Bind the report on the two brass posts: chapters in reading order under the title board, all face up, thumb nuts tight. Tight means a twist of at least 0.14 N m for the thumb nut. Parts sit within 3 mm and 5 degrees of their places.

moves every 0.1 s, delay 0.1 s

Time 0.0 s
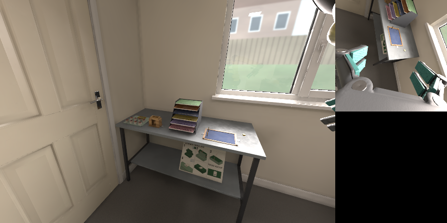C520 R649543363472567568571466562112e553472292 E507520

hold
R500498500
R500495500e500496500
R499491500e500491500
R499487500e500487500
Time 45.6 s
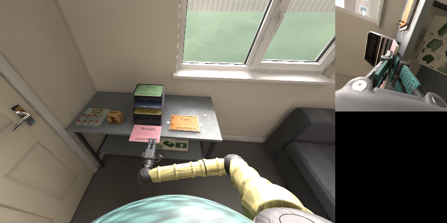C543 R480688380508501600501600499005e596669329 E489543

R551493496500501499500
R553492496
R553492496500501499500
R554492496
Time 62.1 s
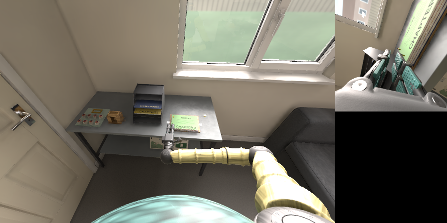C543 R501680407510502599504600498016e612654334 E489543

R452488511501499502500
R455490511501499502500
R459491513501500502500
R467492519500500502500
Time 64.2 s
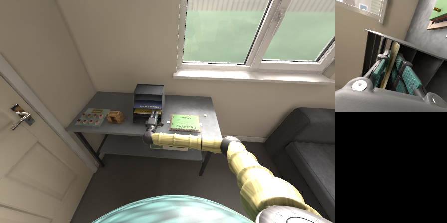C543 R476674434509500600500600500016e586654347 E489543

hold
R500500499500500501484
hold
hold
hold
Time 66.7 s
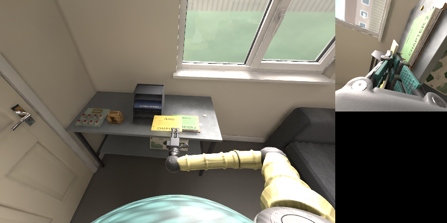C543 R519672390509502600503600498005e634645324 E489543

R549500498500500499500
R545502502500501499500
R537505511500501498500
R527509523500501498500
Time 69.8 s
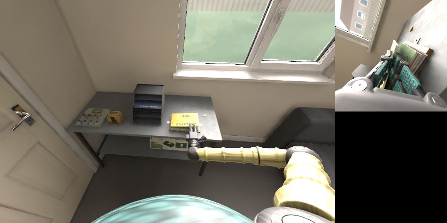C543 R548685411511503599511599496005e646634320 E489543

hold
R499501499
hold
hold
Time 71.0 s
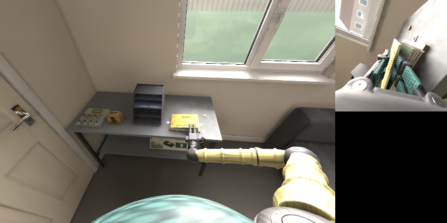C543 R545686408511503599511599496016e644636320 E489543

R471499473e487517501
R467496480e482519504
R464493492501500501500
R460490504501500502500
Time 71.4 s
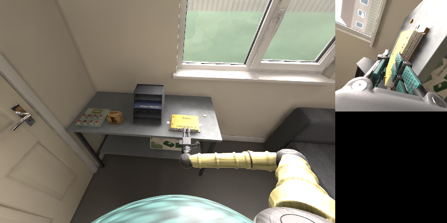C543 R531685400511502599510599496016e636644323 E489543

R457487512501499502500
R455484516501499502500
R454484516501500503500
R453483516501500503500
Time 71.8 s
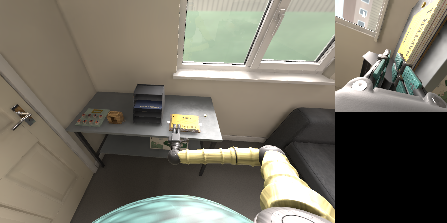C543 R512678406510501599507600498016e621649332 E489543

R452483517
R453483516501499502500e460510518
R453484516501499503500
R455485516500499503500
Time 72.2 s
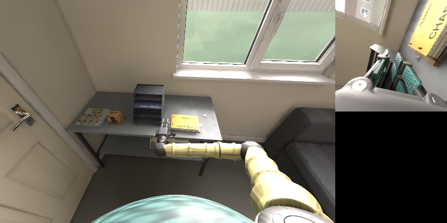C543 R492671414510500600503600499016e603653340 E489543

R458485517500499502500
R466488523501500502500
R476491528
R488494527500499501500
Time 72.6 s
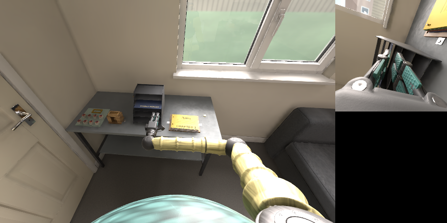C543 R477666424510499599500600501016e589653347 E489543

R496498521
R501499512
R501500504
hold
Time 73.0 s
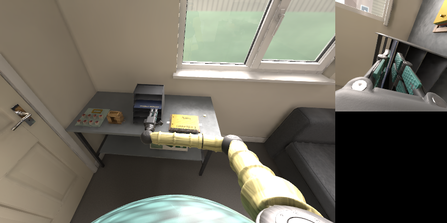C543 R475665430509500600500600500016e587652348 E489543

hold
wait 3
R501500500
hold
R500500500
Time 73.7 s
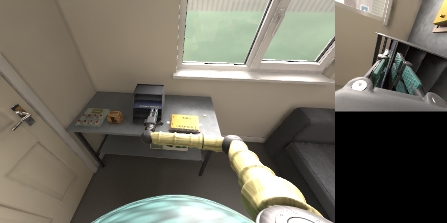C543 R476665430509500600500600500016e588652348 E489543

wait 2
R501500506
R502500513
R502499518
R501500518
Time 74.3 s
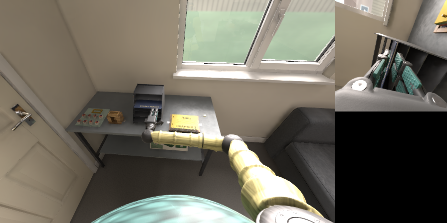C543 R476666433509500600500600500016e587650349 E489543

R501500517
R501499514
R501499508
hold
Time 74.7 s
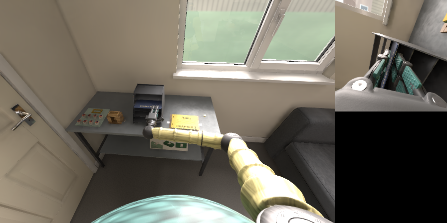C543 R477665440509500600500600500016e586649350 E489543

hold
hold
R500499500500500500484
hold
hold
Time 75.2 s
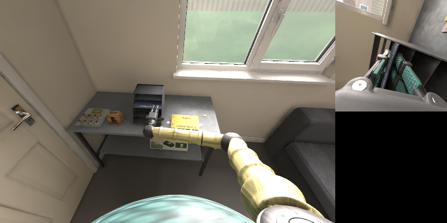C543 R477665440509500600500600500006e586649350 E489543

hold
R499499498
R499497491
R498495481
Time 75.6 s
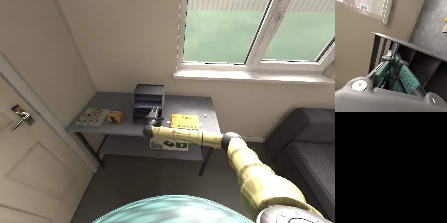C543 R477665440509500600500600500002e587649350 E489543

R497495467
R496498457
R495500452
R495500450
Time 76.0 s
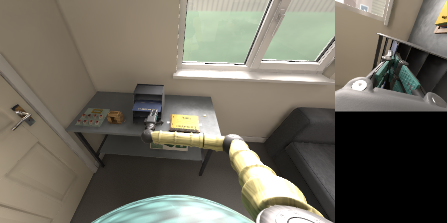C543 R476664425509500600500600500002e589652347 E489543

R496499453
R499500458
R507500467
R518500475500501499500
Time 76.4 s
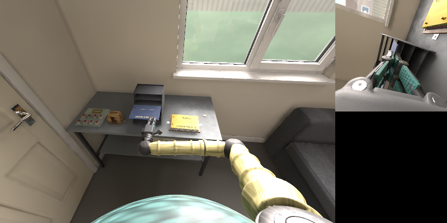C543 R475664405509500600500600500002e591656343 E489543

R530501484
R538501492501500498500
R545500496501500498500
R550500496
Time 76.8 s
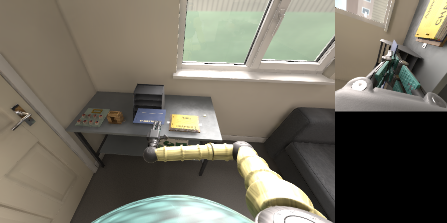C543 R489664399509500600502600500002e606653339 E489543

R552500495500501498500
R552500495
R551500496500500498500e547481478
R551500496500500498500
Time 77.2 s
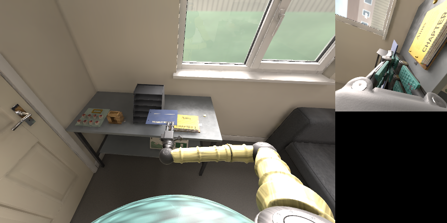C543 R511664397509500600504600499002e627645331 E489543

R552500495
R551501495500501498500
R546503497
R541505501500501498500
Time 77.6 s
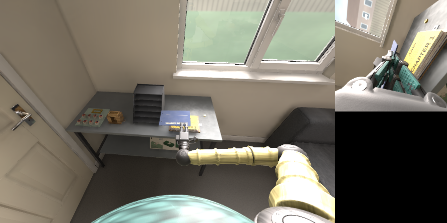C543 R533664395509500600508600499002e645634321 E489543

R532512510499500497500
R524520518499500497500e510494491
R514527524500501497500
R507529526500501497500
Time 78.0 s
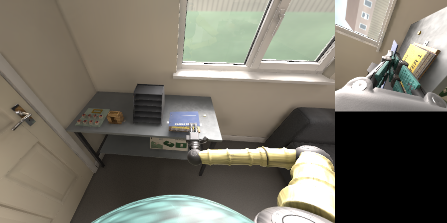C543 R546671401510501600511599498002e650630317 E489543

R502522523499500498500
R501514516499500499500
R501507508
R500502503
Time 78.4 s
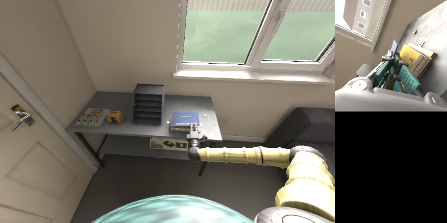C543 R548680409511501599514599498002e647632319 E489543

R499500501
hold
hold
hold
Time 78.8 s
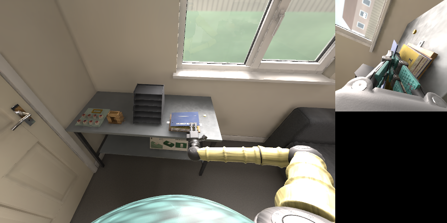C543 R548680410510501599514599498002e647632320 E489543

hold
R499501500501500498500
R499502501501500497500
R500503502501500498500
R500503502
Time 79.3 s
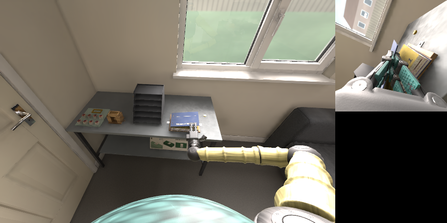C543 R548681410510500599517599499002e646633320 E489543

R499503501
R499503501
R500504501
R500505500
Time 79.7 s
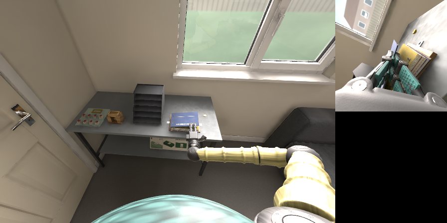C543 R547682411510499599517599499002e646633320 E489543

hold
R499501499
hold
hold
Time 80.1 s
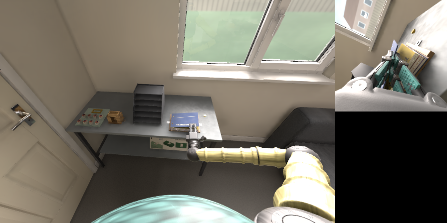C543 R547684411511499599517599499002e645634320 E489543

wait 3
R499498499
hold
R499499500
R499500500500499500500
hold
R499500501
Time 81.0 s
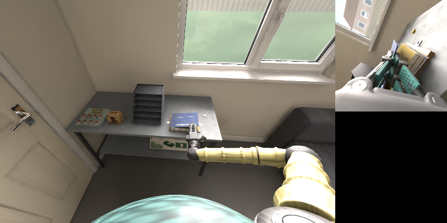C543 R547683411511500599517598499002e645634320 E489543

R499499503
R500499505
R500499506
R500500505
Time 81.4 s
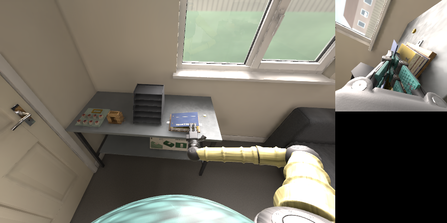C543 R548683412510500600518598499002e646633321 E489543

R499500504
hold
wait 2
R500500503
R500500504
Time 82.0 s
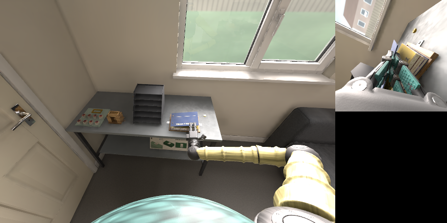C543 R548683413509500600517598499002e645633321 E489543

R500500504
hold
hold
R500500501500502500510
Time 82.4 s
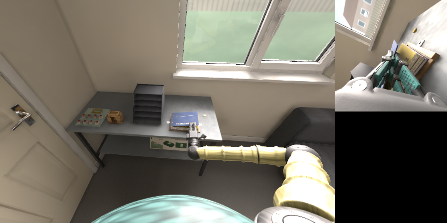C543 R548684414509500600517598499002e645633321 E489543

hold
R500500501
hold
R500499498
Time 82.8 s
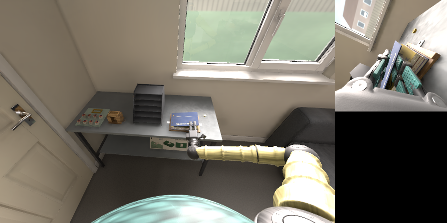C543 R548684414511500599517598498016e645633321 E489543

R499499489
R498498479e504503492
R497496472
R497494471501499499500
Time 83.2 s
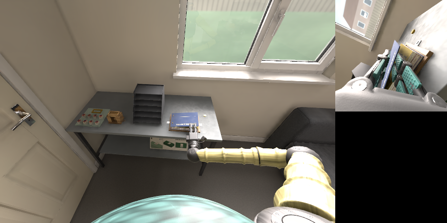C543 R547683407511500599517598498016e646634319 E489543

R497489477501496497500
R498482487501493494500
R500473495502490491500
R500467498504488489500
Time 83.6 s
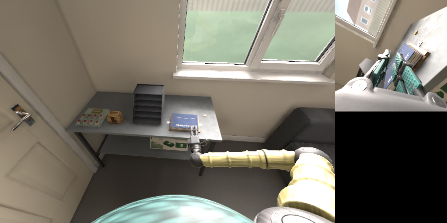C543 R547675400501498600525597502016e652628316 E489543

R500463500506487488500
R500465501506488489500e521472487
R500478501504492493500
hold
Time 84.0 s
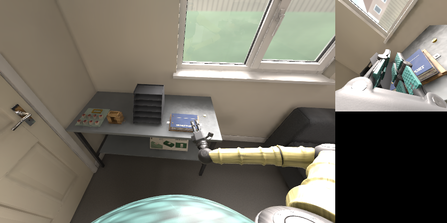C543 R547662400485492599538592513016e660617312 E489543

hold
hold
hold
R500499500
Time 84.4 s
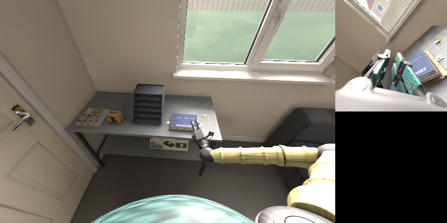C543 R547662400484492598538591514016e660617312 E489543

hold
R500499501
hold
hold
hold
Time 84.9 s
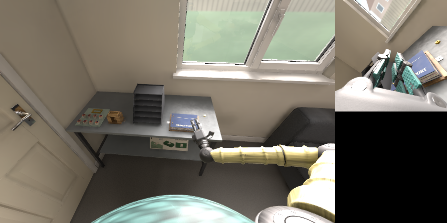C543 R547662400484492598538591514016e660616312 E489543

R501484501503495495526
R502469503507490490500
R504463505510488488500
R505464507510489488500
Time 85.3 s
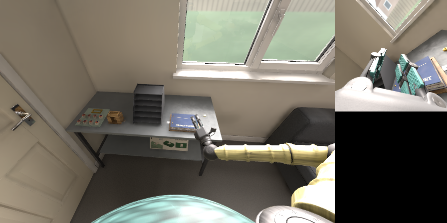C543 R548652401472486595546585526042e665608308 E489543

R508465512510489489500
R510467516510488489500
R513472521509488487500
R515477524506489486500
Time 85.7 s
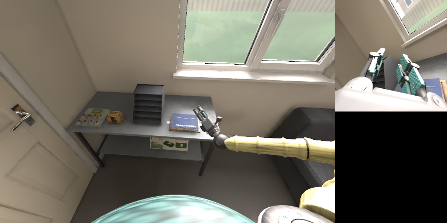C543 R552638408454479586554571546042e670597302 E489543

R517484526503491484500
R516489525500493483500
R514492522498494483500
R513495520497495482500
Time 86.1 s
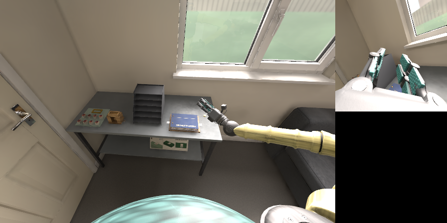C543 R559633419441491580564556553042e673590298 E489543

R513497519498496481500
R512499518498496481500
R512500518498497482500
R511500517498497483500
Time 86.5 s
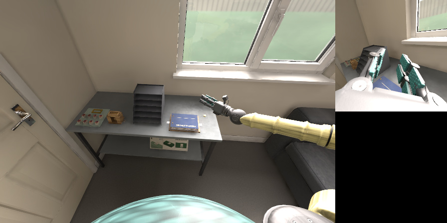C543 R564633427436510577574538556042e674586297 E489543

R509501515498496484500e499500502
R509502514498496484500
R510504514498496484500
R510503515499495484500e496494510
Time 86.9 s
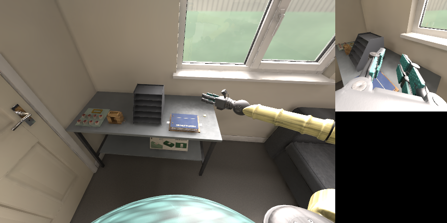C543 R568634433437528572577521560042e673586298 E489543

R510505515499494483500e496496510
R510505516499494482500e495497512
R511508515498494482500
R510507515499493483500
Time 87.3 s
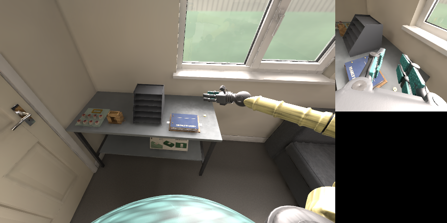C543 R573636440440545566574502567042e671584304 E489543

R509510514499492483500
R508512513498492483500
R508512512498492484500
R507513510498492484500
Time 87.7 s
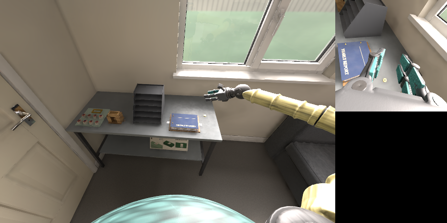C543 R577642446445560557564486576042e668585310 E489543

R507515509498491484500
R505515508498490484500
R505516507498490484500
R504517506497490484500
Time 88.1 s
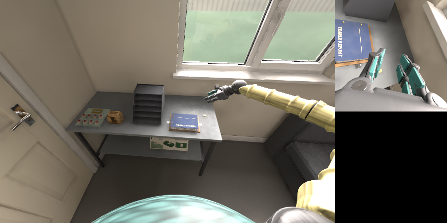C543 R580649450453574548547475585042e663585318 E489543

R503518505497489485500
R503518504497489486500e487505518
R503519503496489486500
R502519502496488486500
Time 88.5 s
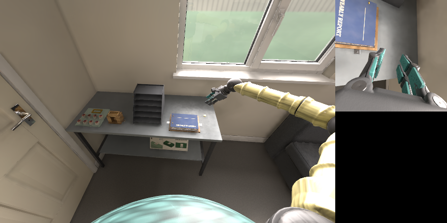C543 R582657452463585537526472592042e658586326 E489543

R501518501496487486500
R501518501496488487500
R501518501495488487500
R500519500494487488500
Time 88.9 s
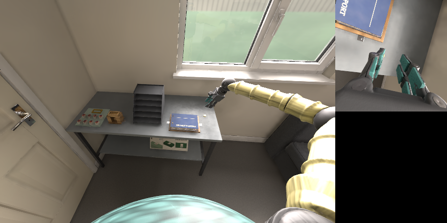C543 R583666452475593525503475597042e651587334 E489543

R500519500494487488500
R500519500494487488500
R500518500494486489500
R500519499494486490500
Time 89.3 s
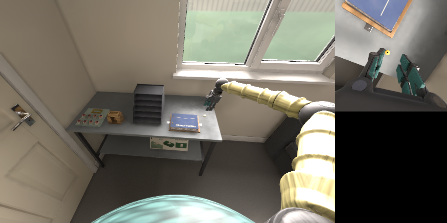C543 R583674452487598512479486597042e643588342 E489543

R500521499493487490500
R500525499493487490500
R499525500495490493500
R499522500497495496500e487512509
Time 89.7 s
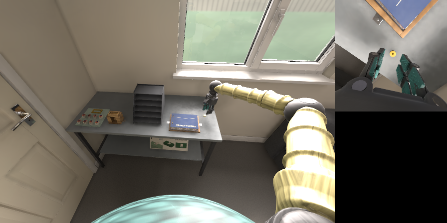C543 R584685452498600501461498592042e635590349 E489543

R500515500
R500508499
R499502499
hold
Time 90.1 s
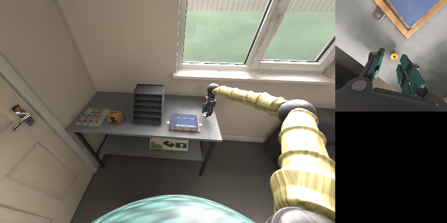C543 R584689452500600500460500591042e633593350 E489543

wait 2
R500500500
hold
R498502501
R495505503
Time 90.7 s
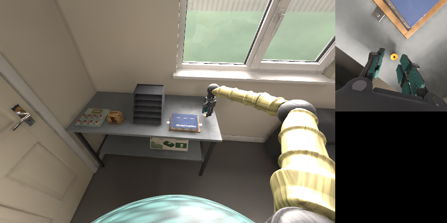C543 R584690452500600500460500592042e633593350 E489543

R494509504
R496511503
R499511501
R499509500
